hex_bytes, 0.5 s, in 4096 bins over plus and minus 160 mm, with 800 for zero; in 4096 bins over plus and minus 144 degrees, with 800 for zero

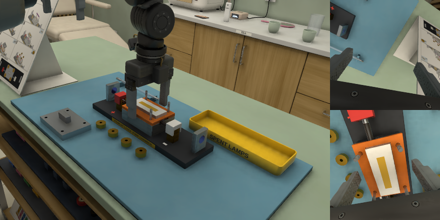R -17 335 631, 0 100 0, 70 0 71, 92. L -259 160 808, 0 100 0, -87 0 49, 110. Camera 1258, 3 48 88, 100 -7 0

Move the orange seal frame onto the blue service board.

7FF8018058008008005CC800800800800800800000
